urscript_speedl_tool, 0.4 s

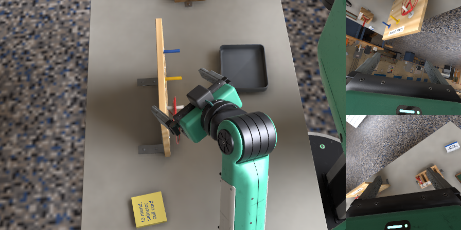R 67 753 1036, -76 64 -13, 17 38 91, 110. L -10 766 443, -49 52 69, -77 10 -63, 110. Base. Camera 1122, -3 89 46, 100 4 0

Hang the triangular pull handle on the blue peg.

speedl(in_tool([0.000, 0.000, 0.000, 0.00, 0.00, 0.00]), a=5) # right
rq_move(0) # right
speedl(in_tool([0.016, -0.025, 0.016, 0.02, 0.07, 0.16]), a=5) # left
rq_move(0) # left
set_base([0.000, 0.000, 0.000])
